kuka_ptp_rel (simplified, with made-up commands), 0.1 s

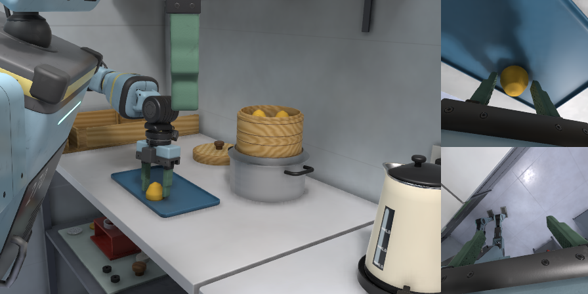R joints 21 125 38 106 -46 106 -144, 342 -362 412, 0 0 -100, 0 -100 0, 110. L joints 108 93 -101 139 84 -78 96, 280 368 28, -8 -8 -99, 77 -64 0, 60. Torso joints 427. Base. Camera 336 -792 477, 9 96 -28, 100 -9 2

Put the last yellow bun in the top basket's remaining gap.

L: PTP_REL {A1 -0.12, A2 -0.08, A3 -0.11, A4 -0.10, A5 -0.16, A6 0.17, A7 0.00}
